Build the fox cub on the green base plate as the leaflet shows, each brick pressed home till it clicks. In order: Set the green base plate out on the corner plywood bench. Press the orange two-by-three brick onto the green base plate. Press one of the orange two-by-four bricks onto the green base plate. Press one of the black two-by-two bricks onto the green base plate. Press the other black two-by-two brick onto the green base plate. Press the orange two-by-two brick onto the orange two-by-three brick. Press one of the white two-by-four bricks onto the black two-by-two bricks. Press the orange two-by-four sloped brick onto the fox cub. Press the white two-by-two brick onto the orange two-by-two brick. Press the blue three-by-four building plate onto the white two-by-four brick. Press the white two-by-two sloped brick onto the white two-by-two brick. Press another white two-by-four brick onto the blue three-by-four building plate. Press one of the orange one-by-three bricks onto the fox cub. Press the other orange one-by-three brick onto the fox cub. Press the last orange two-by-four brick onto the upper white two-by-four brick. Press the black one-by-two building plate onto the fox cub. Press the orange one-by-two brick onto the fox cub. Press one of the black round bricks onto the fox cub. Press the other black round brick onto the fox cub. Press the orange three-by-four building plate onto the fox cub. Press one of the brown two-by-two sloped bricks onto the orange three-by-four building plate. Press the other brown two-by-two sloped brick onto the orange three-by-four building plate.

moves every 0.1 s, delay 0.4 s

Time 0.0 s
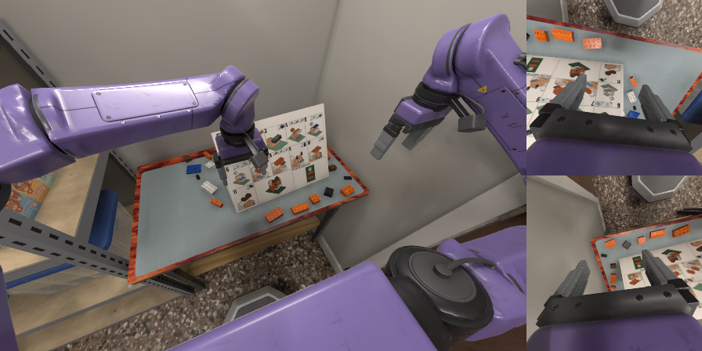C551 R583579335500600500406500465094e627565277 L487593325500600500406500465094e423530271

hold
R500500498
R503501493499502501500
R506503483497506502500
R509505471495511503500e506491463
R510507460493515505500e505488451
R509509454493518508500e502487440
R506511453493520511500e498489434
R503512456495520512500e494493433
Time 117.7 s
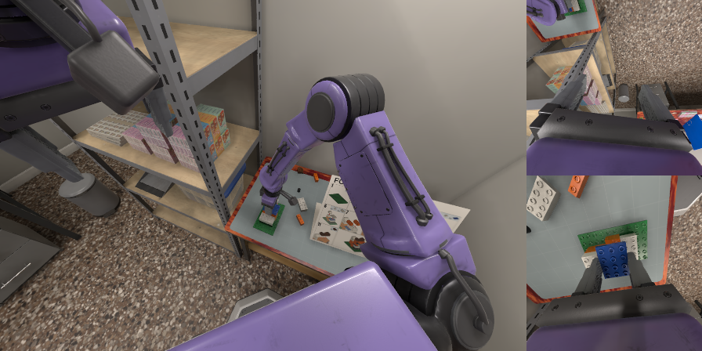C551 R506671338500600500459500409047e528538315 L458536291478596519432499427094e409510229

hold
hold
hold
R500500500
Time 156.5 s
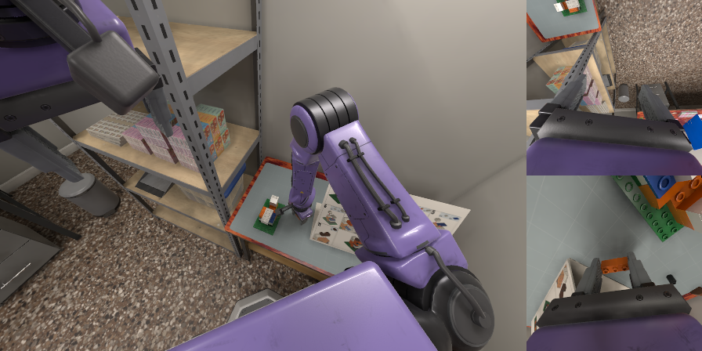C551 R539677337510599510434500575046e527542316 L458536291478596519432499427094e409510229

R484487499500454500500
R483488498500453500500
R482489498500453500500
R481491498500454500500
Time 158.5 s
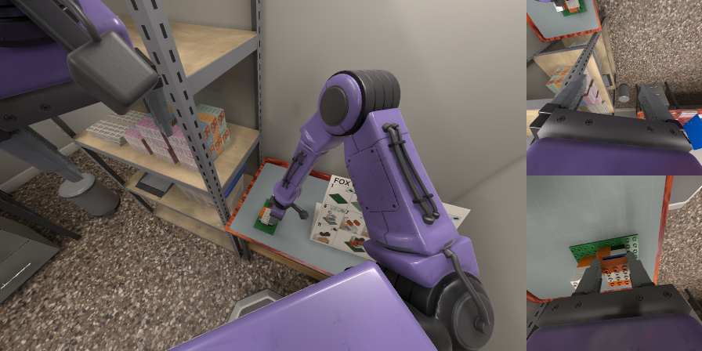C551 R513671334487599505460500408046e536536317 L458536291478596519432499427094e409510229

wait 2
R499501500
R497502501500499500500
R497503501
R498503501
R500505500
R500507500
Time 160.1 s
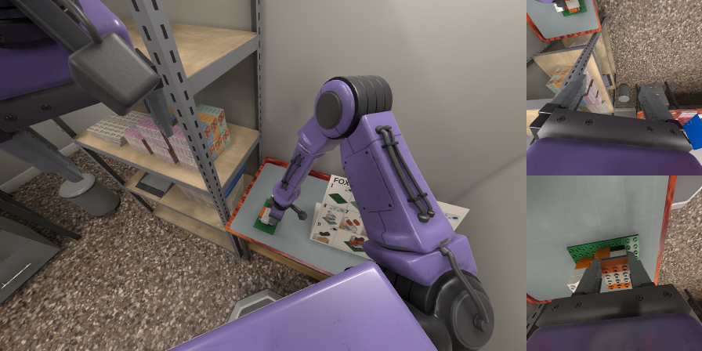C551 R512674335487599506461500408046e535538319 L458536291478595520432499427094e409510230

R500500500500500500507
R500499500
hold
hold
hold
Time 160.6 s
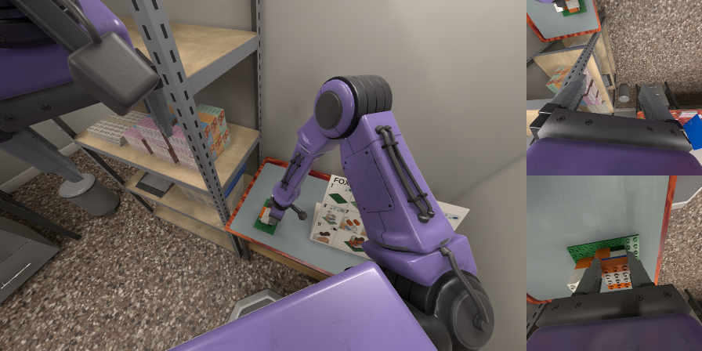C551 R512674334487599506461500408055e535538318 L458536291478596519432499427094e409510229

R500500500
hold
hold
hold
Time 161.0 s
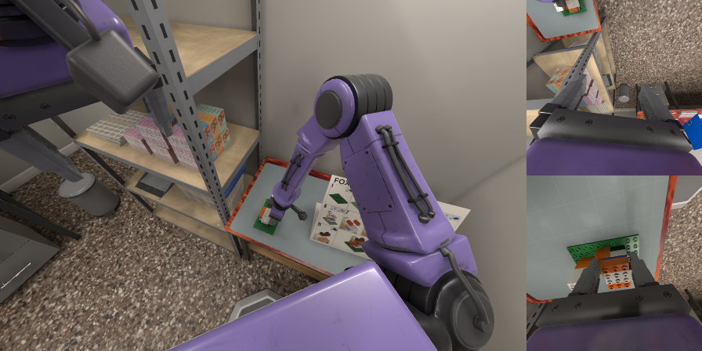C551 R512673334487599506461500408053e535538318 L458536291478596519432499427094e409510229

hold
R500484500
R500466501499501499500
R499445502499504498500
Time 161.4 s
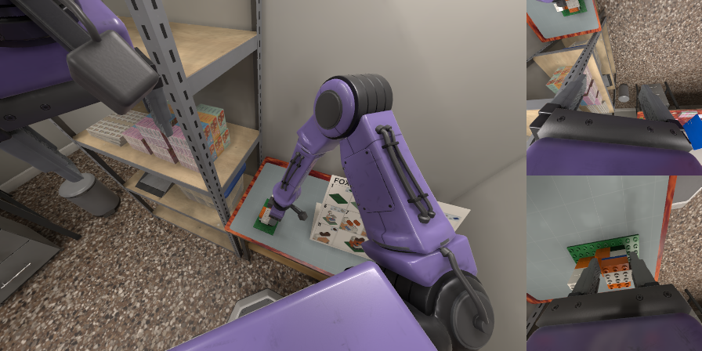C551 R512673334487599506461500408053e535538317 L458536291478596519432499427094e409510229

R498433502498507497500
R495426503498509496500
R493423506497511496500
R488423510497512495500
R483425516496512495500
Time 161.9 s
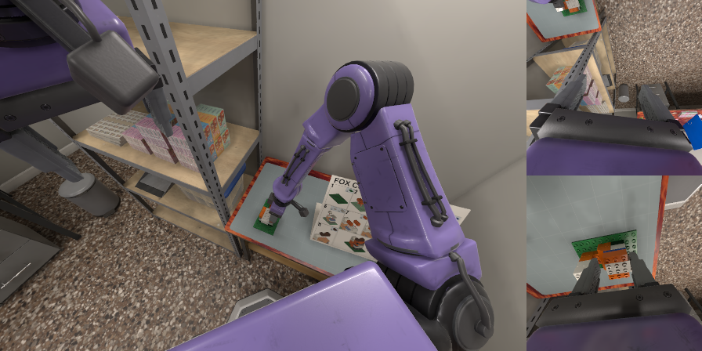C551 R512662334488599506459500409053e541526310 L458536291478596519432499427094e409510229

R475430522496512495500
R469439527496510495500
R465457531497509496500
R465476530497506497500
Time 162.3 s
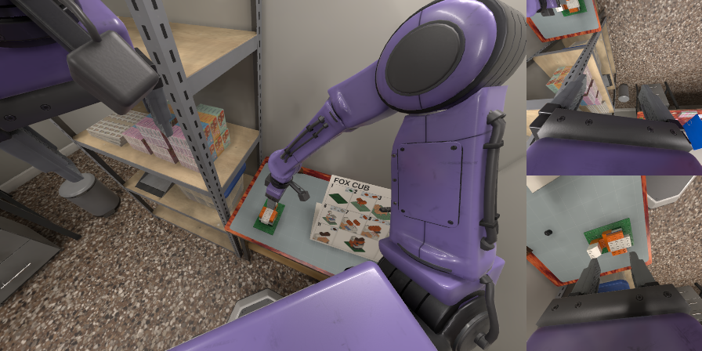C551 R509633338495600504446500416053e547513297 L458536291478596519432499427094e409510229

R475491522498504499500
hold
R496499504
hold
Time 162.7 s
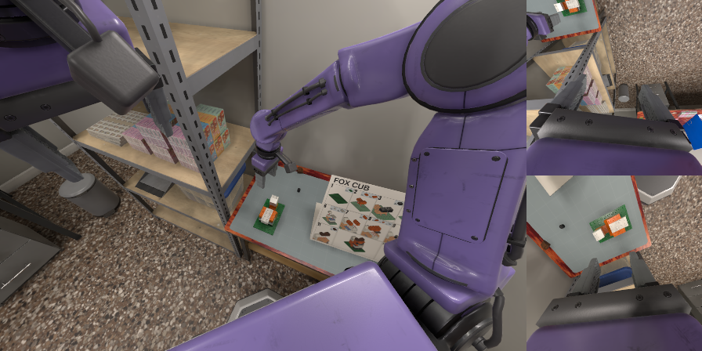C551 R500617346499600501438500422053e543512295 L458536291478596519432499427094e409510229

hold
hold
B500500496
B499500484
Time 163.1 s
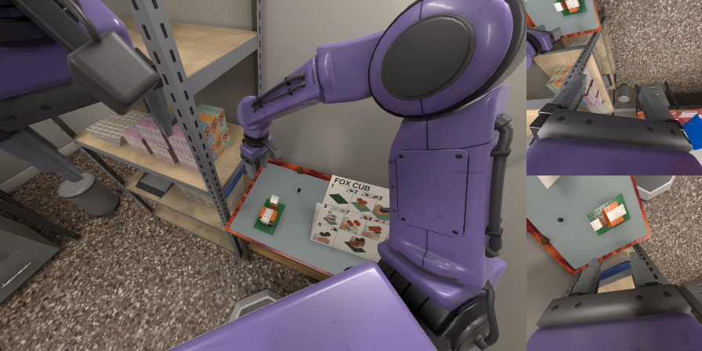C551 R495616350500600499436499423053e541514297 L458536291478596519432499427094e409510229

B499500466
R503500500 B498500449
L504500500 B498500437
B497500430
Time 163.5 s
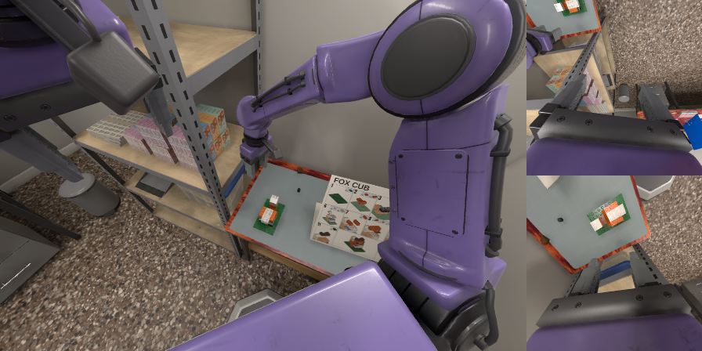C551 R495616350500600500436500423053e541514297 L458536291478596519432499427094e410510229

L502500501 B498500429
B498500434
B498500444
B498500458
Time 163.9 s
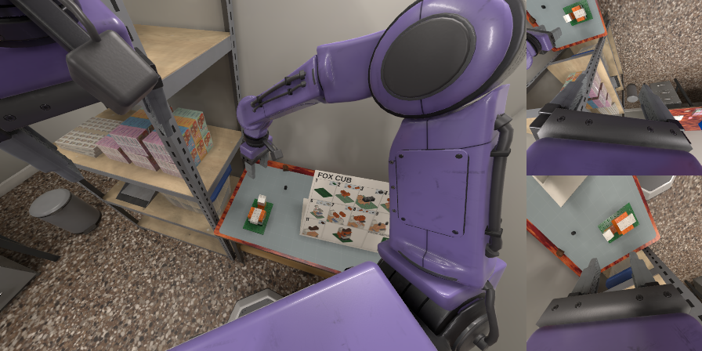C551 R495616350500600500436500423053e541514297 L458536291478596519432499427094e409510229

B499500475
L498500498 B503500492
R497500499 B515500500
B531500502
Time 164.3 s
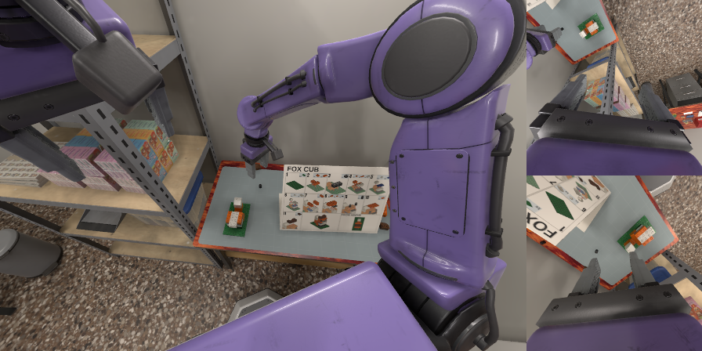C551 R495616350500600500436499423053e542514297 L458536291478596519432499427094e409510230

R497502504 B544500502
B548500502
B542500502
B528500501
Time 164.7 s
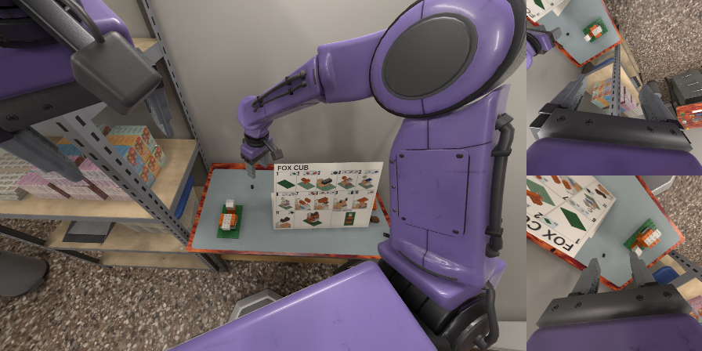C550 R495615351499600501436500423053e540514300 L458536291477595520432499427094e408510232

hold
hold
hold
hold
